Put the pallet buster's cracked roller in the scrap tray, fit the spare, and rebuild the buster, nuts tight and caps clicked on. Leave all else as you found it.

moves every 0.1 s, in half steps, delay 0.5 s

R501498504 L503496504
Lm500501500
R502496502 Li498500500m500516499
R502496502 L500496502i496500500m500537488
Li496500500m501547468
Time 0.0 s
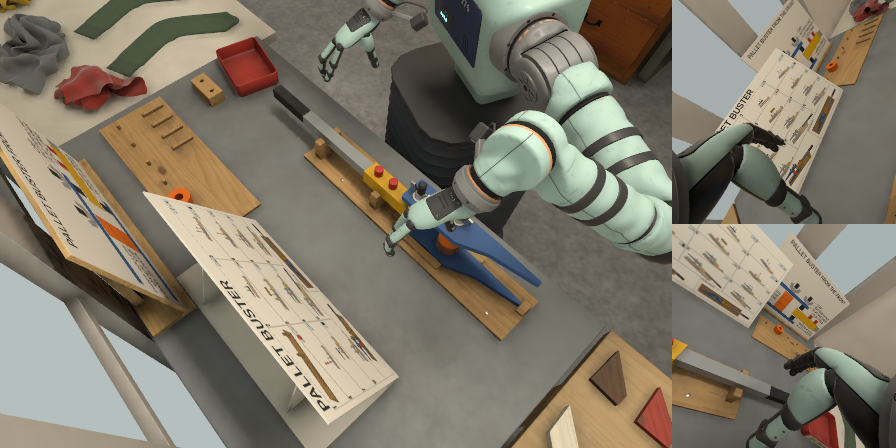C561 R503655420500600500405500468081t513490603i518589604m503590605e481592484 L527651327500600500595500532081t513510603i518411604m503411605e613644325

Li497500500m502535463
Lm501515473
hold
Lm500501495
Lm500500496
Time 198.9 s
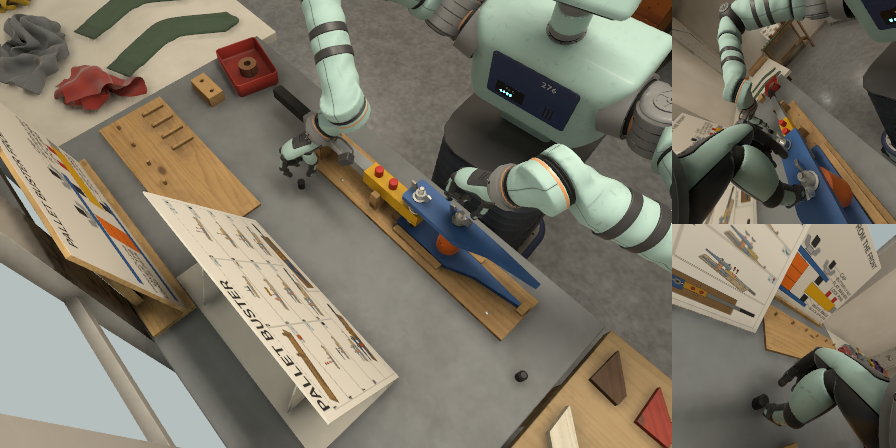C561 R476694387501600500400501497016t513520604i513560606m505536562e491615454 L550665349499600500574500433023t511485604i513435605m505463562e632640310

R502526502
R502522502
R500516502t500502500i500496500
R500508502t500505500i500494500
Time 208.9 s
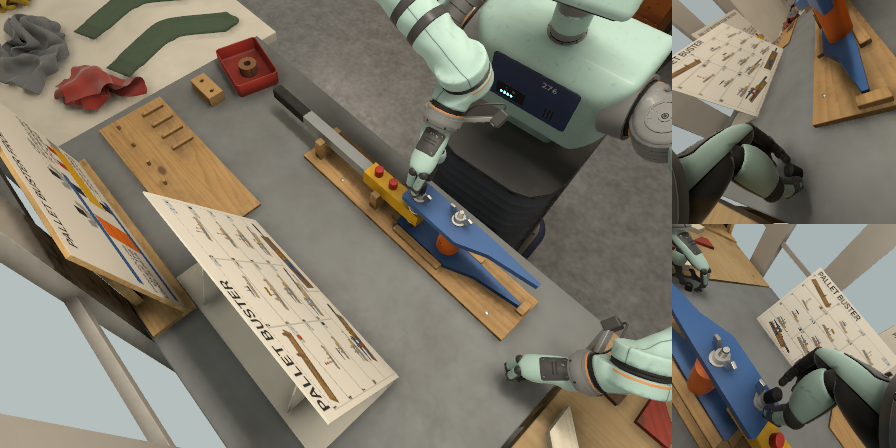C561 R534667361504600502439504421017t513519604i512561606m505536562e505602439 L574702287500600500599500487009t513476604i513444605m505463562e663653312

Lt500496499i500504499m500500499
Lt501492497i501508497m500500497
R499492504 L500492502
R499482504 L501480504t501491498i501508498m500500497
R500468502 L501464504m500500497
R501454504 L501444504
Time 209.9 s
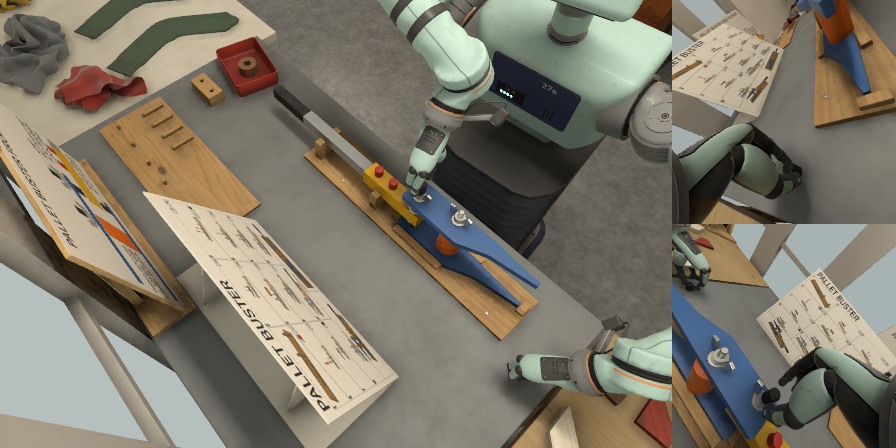C561 R533666361504600502439504421017t513519604i512561606m505536562e505601439 L574700286500600500599500487004t513472604i513448605m505463559e664652312

R448500544t500494500i500505500 L486408532500496500500
R448500544498500502500i500504500 L482430545500484500500
R448498546t500496500 L478450560500474500500t500492497m500499499
R448498546t500496500i500504500 L474466572500468500500
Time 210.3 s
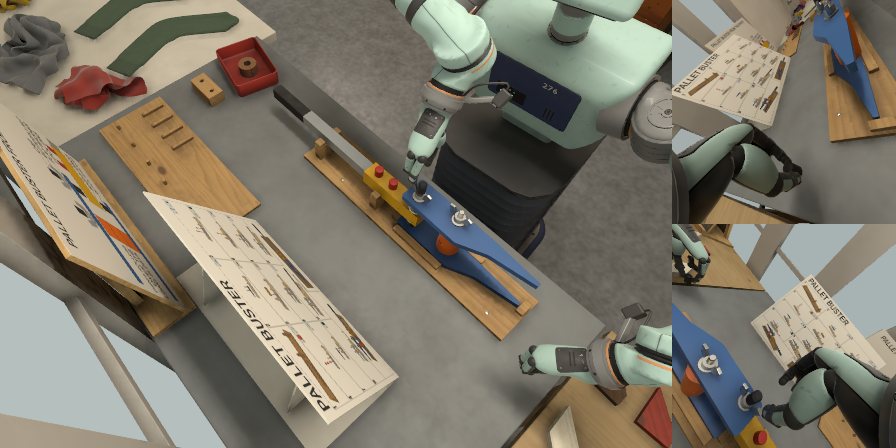C561 R531658363504600502439504421019t513517604i513562605m505536562e505599445 L575685287500600499599500487003t513471604i513447605m505463556e663646313

R446500546500500502500t500496500i500504500e488516556 L469476583500464500500
R446500546t500495500i500505500 L466484590500464502500
R448498546500502502500 L465486592500464502500
R448498544500502502500t500494500i500505500 L465486592502464500500
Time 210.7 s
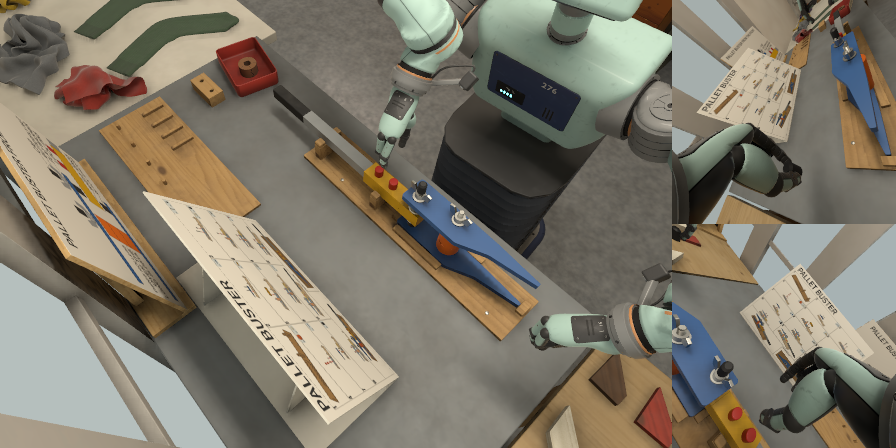C561 R519658372503600501439502421027t513512604i513567605m505536562e499602458 L572666293500600499600500493003t513472604i513448605m505463554e662639313

R453498539t500496500 L465486592502462500500
R466498529500500502500t500496500i500504500 L465486592502464502500
R480498519 L467486592502464502500
R493498509 L468488589500464500500
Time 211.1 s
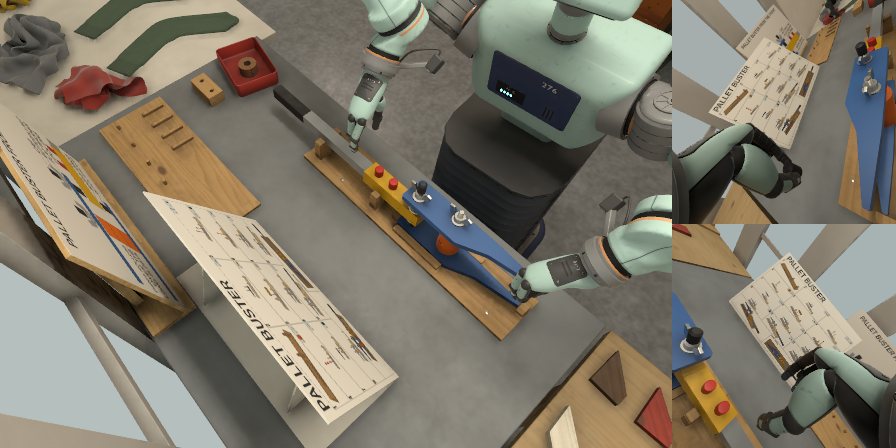C561 R507658382502600500439501421034t513507604i513572605m505536562e496607472 L565661310500600499598500519004t513472604i513448605m505462553e660634314

L471494579500468500500
L480508559500476502500
L489520536500486502500
L496524515502494500500
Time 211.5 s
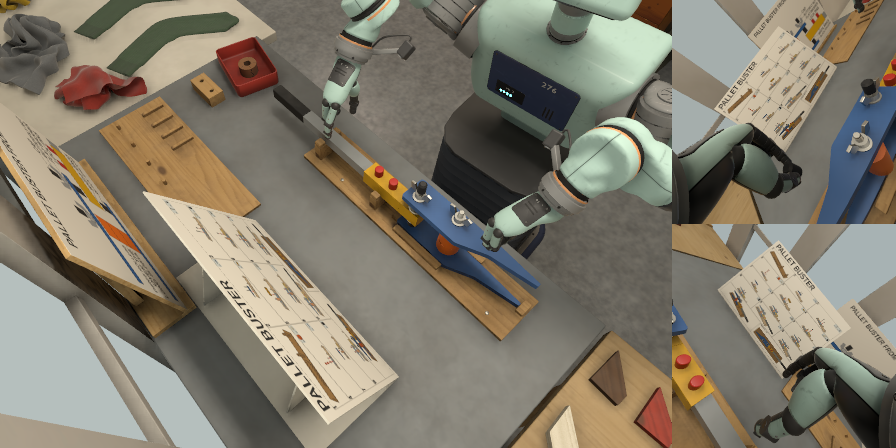C561 R497658390501600500439501421042t512502604i513577605m505536562e494612482 L557658330500600499589500546004t513472604i513448605m505462553e647627314

L501520504
hold
hold
hold
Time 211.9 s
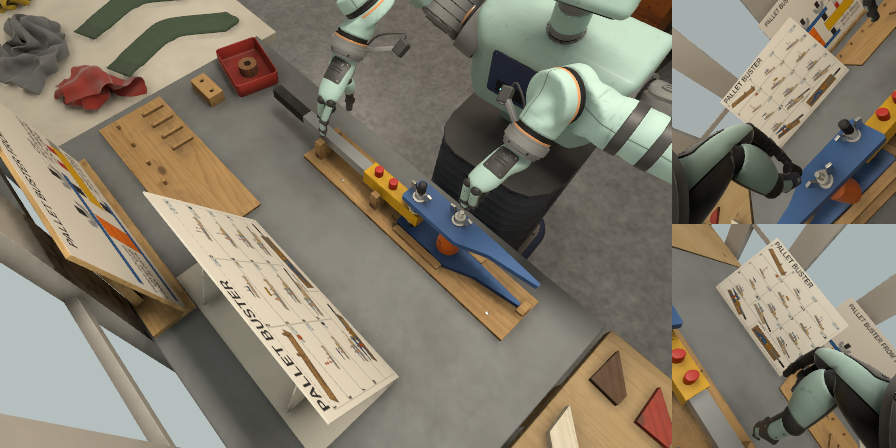C561 R496659392501600500439501421044t512501604i513578605m505536562e494613483 L551659348500600499575501566004t513472604i513448605m505462553e628616320

hold
L504498499
R504496499
R506496499 L504498499
